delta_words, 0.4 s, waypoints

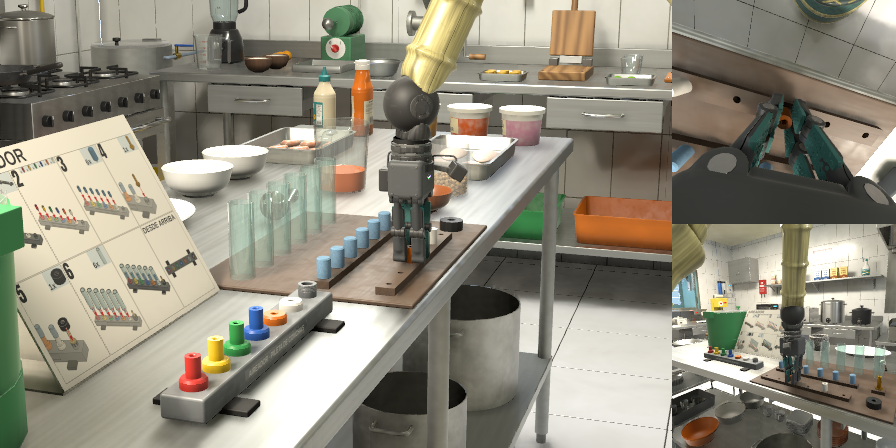R 117 467 1710, 1 100 0, -33 0 -94, 14. Base. Camera 1388, 0 24 97, 100 1 0

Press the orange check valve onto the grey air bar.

R up 3 close 14 B500500500
